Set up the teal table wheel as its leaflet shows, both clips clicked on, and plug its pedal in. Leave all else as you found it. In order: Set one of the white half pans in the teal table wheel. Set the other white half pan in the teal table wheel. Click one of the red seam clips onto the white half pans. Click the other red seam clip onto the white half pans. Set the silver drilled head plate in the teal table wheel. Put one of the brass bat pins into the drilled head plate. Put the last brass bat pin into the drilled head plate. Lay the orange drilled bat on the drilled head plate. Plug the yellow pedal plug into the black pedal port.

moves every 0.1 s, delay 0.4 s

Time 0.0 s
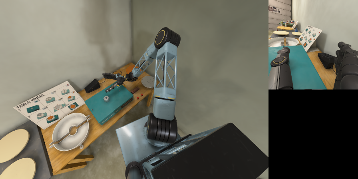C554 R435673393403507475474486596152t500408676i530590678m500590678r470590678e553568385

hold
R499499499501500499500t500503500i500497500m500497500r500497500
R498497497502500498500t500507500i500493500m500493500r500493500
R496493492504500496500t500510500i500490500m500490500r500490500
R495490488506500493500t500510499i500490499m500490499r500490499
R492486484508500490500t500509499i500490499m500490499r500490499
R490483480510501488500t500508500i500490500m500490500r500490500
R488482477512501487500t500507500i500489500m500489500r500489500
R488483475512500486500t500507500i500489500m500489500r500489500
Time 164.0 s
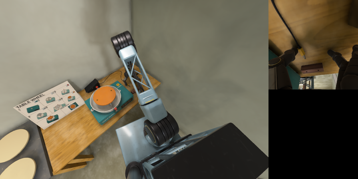C554 R493721435514596478590497543101t500437675i530624657m500561678r470625657e488568374

Rt500501501
hold
Rt500500501
Rt500503501m500498500
R499501500501499499500t500505500m500495500
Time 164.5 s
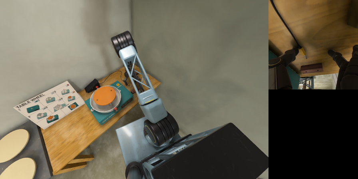C554 R493721435514596478590497543099t500438675i530624657m500561678r470625657e488568374

R499501499501498500500t500509500m500491500
R499501499502497500500t500511500m500489500
R499501499502497500500m500489498
R497501498502496501500t500508500m500489493
R497501498502495501500t500507498m500489488
R498500498502495501500t500508493m500489485
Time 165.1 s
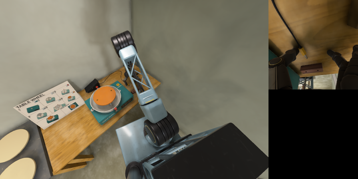C554 R493721435514597478589497545093t500441676i530624657m500557678r470625657e488568374

R497500497502496501500t500510488m500490488
R498499498502496501500t500511485m500490494
R498499499501496501500t500511488m500490498
R498499499501495501500t500509492m500494499
R498499498502495502500t500506497m500495500
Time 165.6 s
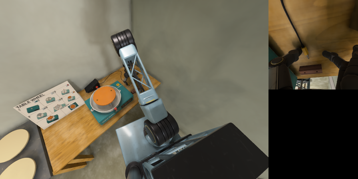C554 R492721434513598482586498551063t500452674i530624657m500538666r470625657e489565373

R497499498502496502500t500504499m500498500
R498499499502496502500t500504500
R498500498501496501500t500504501
R498499498501496501500t500499501m500497499
R498499499502496502500t500503501m500499500
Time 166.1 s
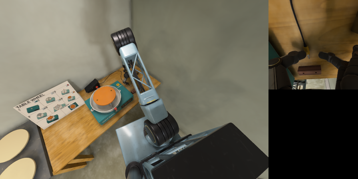C554 R491721433512598486581498558036t500467657i530624657m500526660r470625657e490562371

R498499499502496502500
R498499498501495502500m500501500
R497500498501495501500
R498500499501496501500
R497499498501498501500
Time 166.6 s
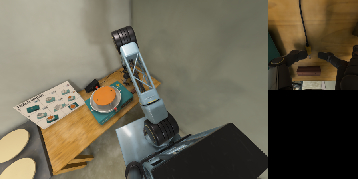C554 R490721433510599490577499564030t500470658i530624657m500523660r470625657e491560370

R496500497501499501500
R495501497
R495502497
R495502497
R496501497
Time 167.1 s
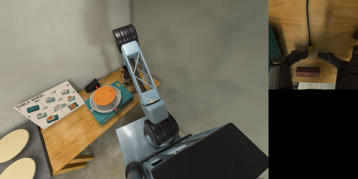C554 R488720432508599493572499570028t500473658i530624657m500524660r470625657e492558370

R497501498
hold
R499500500
hold
hold
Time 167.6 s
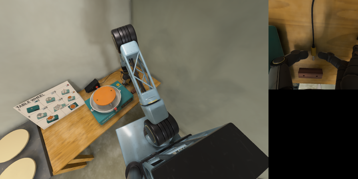C554 R485721430508599493571499570028t500473658i530624657m500524660r470625657e491558369

R501500500500498500500
R502502501500497500500
R502504502499497500500
R502507502499497500500
R501509501
R501509500
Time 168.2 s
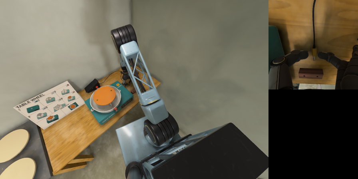C554 R485721430508599494571499571028t500473658i530624657m500524660r470625657e491558369

R500507500
R500505500
hold
hold
Rt500501500m500499500
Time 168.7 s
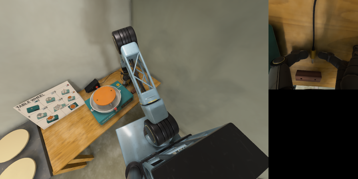C554 R486725431508599493568500574028t500473658i530624657m500524660r470625657e491561371

Rt500504500m500495500
hold
Rt500504500m500495500
Rt500504500m500495500
Rm500496500
Rt500503500m500495500
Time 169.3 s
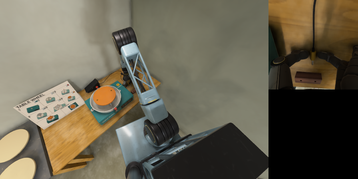C554 R486726431508599493568500574024t500475658i530624657m500522660r470625657e491562372

Rt500504500m500495500
Rt500500499m500498499
Rt500501498i500496503m500496497r500497503
Rt500501498i500494505r500495504
Rt500504499i500494505m500495498r500495504
Rr500496503
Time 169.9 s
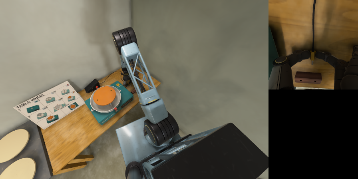C554 R486726431508599493568500574013t500480658i530624657m500516661r470625657e491562372

Ri500494505r500494504
Ri500493505r500494505
Ri500493505
R500498500i500493505r500497502
R500495500
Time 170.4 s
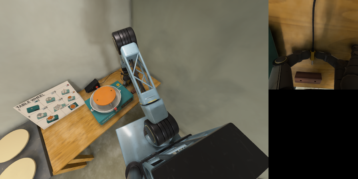C554 R486726431508599493568499574012t500480658i530621660m500515660r470619662e490562371

R500489500
R500484500499499501500
R499481499499497503500
R498481498498494505500
R496480497496490507500
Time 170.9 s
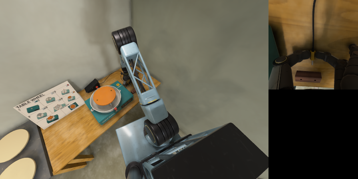C554 R486725431508599494568499574012t500480658i530615664m500515660r470612666e490561371

R494479496495487509500
R494478496495486511500
R495478495495485512500
R495479496495485511500
R494479496494485511500
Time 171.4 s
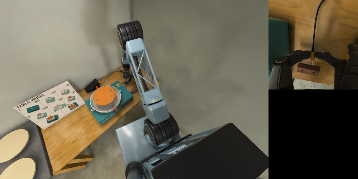C554 R484714430501600490558507581012t500480658i530614665m500515660r470613666e498554369

R493479496494485511500
R494479496494486512500
R494479496494486512500
R494479496495485511500
R493480496495485511500
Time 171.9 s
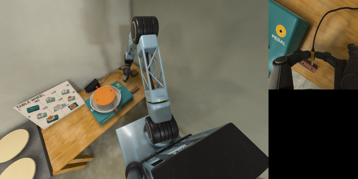C554 R481703427486597479530524592012t500480658i530614665m500515660r470613666e516549371

R493480496494486511500
R494482496494486512500
R493483495495487513500
R493486494496489514500
R492490494496491515500
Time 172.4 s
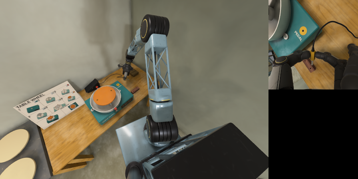C554 R477691425474590465498536593012t500480658i530614665m500515660r470613666e528549373

R491494494496493516500
R491497493496494517500
R491499493496496518500
R491501492496497518500
R491502492496497519500
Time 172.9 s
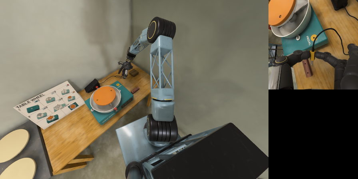C554 R472683421462579452468538587012t500480658i530614665m500515660r470613666e538553377

R490502492496497519500
R490502493496497519500
R490502492497497519500
R490502492496497519500
R490501492496497519500
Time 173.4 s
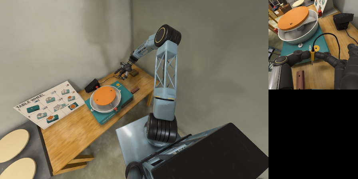C554 R467683417443560443450530581012t500480658i530614665m500515660r470613666e552564383

R489502492496497519500
R490502492497498518500
R491502492497498517500
R491501493497497516500
R494501496497498511500
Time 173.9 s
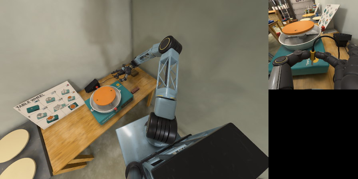C554 R461683412431534436437514576012t500480658i530614665m500515660r470613666e563582390

R497501498498499506500
R499500498
R499500499500500501500
R499500500
hold
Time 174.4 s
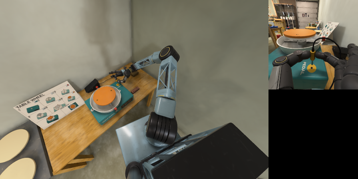C554 R456684409428512432431500573012t500480658i530614665m500515660r470613666e569600394

hold
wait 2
R500502500
R501504500
R501506500
R502508501
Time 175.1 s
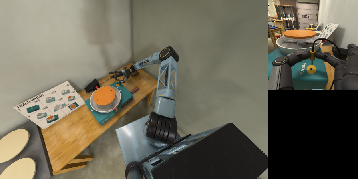C554 R456684409428510432431499573012t500480658i530614665m500515660r470613666e569602394

R502508501499500500500
R501508500
R499507499
R498505499
R499504499
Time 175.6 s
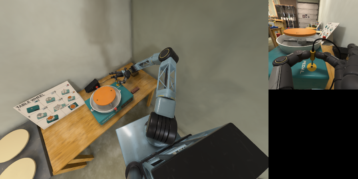C554 R457687409428510432431499573012t500480658i530614665m500515660r470613666e569604395

R499504498
R499506499
R500507500
R500505500
R500503500
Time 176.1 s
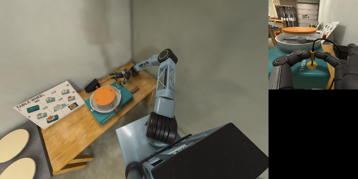C554 R456690409428510432431500573012t500480658i530614665m500515660r470613666e568607396

hold
hold
R500501500
hold
hold
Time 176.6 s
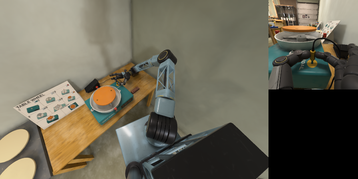C554 R456692409428510432431500573012t500480658i530614665m500515660r470613666e568609396

R500502500t500501499m500497499
Rt500499500m500499500
Rm500501500
Rt500499500
Rt500499500m500502500
Rt500498500m500502500
R500498499t500495500m500505500
R500495499t500496500i500501500r500501499
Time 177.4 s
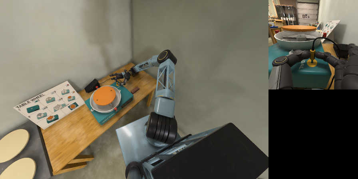C554 R456693409428510432431500573014t500479658i530614665m500516660r470613666e567609396

R500491500t500498500i500506496m500504500r500506496
R500489500i500508494r500509494
R500491500i500507494r500509493
R500494499t500504500i500506495m500498500r500506494
Rt500506500m500495500
R500500500r500503498
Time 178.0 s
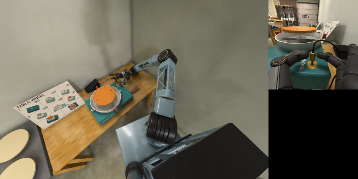C554 R456690409428510432431500573023t500475658i530617663m500521660r470616664e568608396

Rt500504500m500495500
Rt500503500m500495500
Rt500503500m500495500
Rt500499500m500499500
Rt500503497i500497502m500494496r500498502
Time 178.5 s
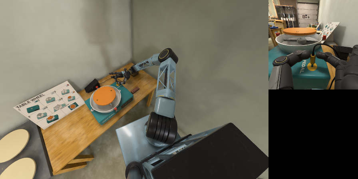C554 R456688409428510432431500573014t500480658i530625657m500518660r470625656e568605395

Rt500506495i500493506m500489493r500493506
R499502500t500508495i500493506m500487492r500492506
R500504500t500508496i500492506m500488494r500492507
R500507500t500507497i500492506m500490496r500492506
R500508499i500492506r500492506
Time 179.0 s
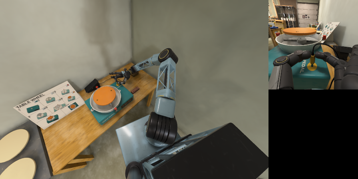C554 R456688409428510432431500573009t500481658i530623659m500514660r470624658e568606395

R500509499t500507497i500492505m500489495
R500511499
R499513499i500497502m500488494
R499511499i500498501
R499507499i500499500
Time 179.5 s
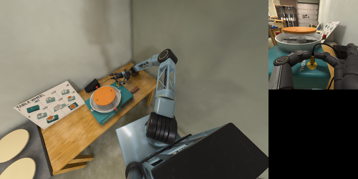C554 R456690409428510432431500573007t500483657i530611668m500513659r470611668e568607396

hold
R499504499
R499503499t500505498m500491496
R498502499t500502499m500497499
Rt500499500m500500501
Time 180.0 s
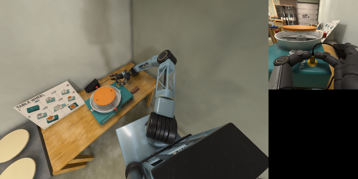C554 R456693409428510432431499573007t500483657i530605671m500513659r470610669e567609396

Rm500501500
Rt500499500m500501500
R499501498t500499500m500502500
Rt500497500m500504500
Rt500492501i500506497m500509501r500505496
Rt500490501i500511493m500512501r500510493
Rt500492501i500512492m500509501r500512491
R500500500t500498501i500512491m500503501r500510492
Ri500509493r500506495
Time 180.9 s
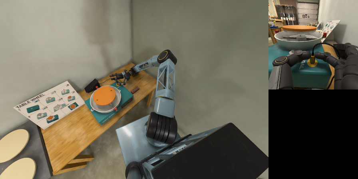C554 R456693409428510432431500573010t500481657i530606670m500515659r470609669e568609396

R502500502i500506495r500503497
R504498505m500499500r500503497
R509497508t500501500
R512495511t500498500i500501499m500502500r500504496
R514489513502500498500t500495500m500505500
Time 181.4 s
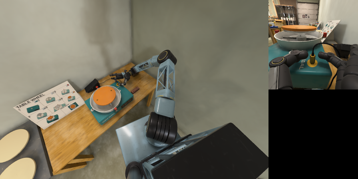C554 R456693408428510432431500573028t500473658i530621660m500525660r470622660e568609396

R513483513504500496500t500491500m500509500
R512475511506500494500t500490501m500510501
R511470510507500492500
R510466510508500491500
R510466509509499491500
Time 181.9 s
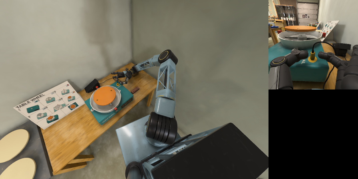C554 R461691413428511432431500573030t500472658i530624657m500526660r470622660e569607395

R509470508508499492500
R506476506506500494500
R504485504504500496500
R503491503
R501496502501500499500
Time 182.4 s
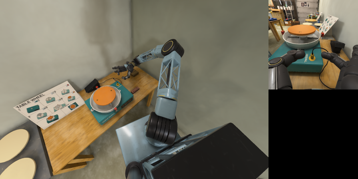C554 R467675419431531435431500573049t500463659i530625657m500535661r470622660e569585389

hold
hold
hold
hold
hold
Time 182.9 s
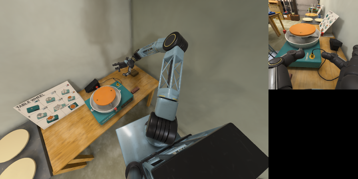C554 R469667421433540437432500573050t500462659i530625657m500535661r470622660e568574385

hold
hold
hold
hold
hold
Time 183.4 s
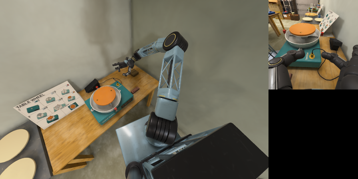C554 R469667421433540437432500573050t500462659i530625657m500535661r470622660e568574385

hold
hold
hold
hold
hold
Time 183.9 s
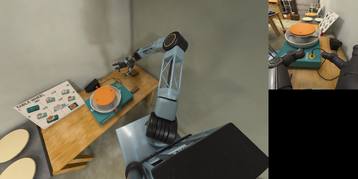C554 R469667421433540437432500573050t500462659i530625657m500535661r470622660e568574385

done
